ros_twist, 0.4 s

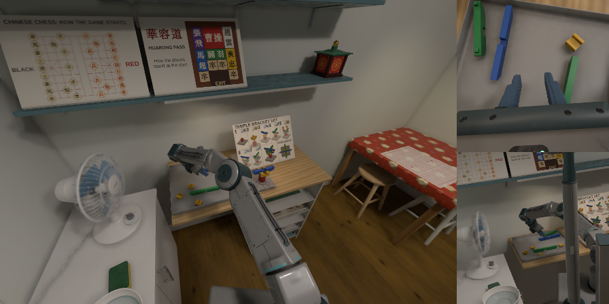R 684 332 89, 33 -43 -84, -79 -61 0, 36. Base. Camera 10 155 746, 80 5 -60, 6 -100 0

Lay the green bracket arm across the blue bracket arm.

twist: {linear: {x: 0.000, y: -0.001, z: -0.001}, angular: {x: 0.00, y: 0.00, z: 0.00}}
gripper: {position: 0.036}
cmd_vel: {linear: {x: 0.034, y: 0.000}, angular: {z: 0.001}}
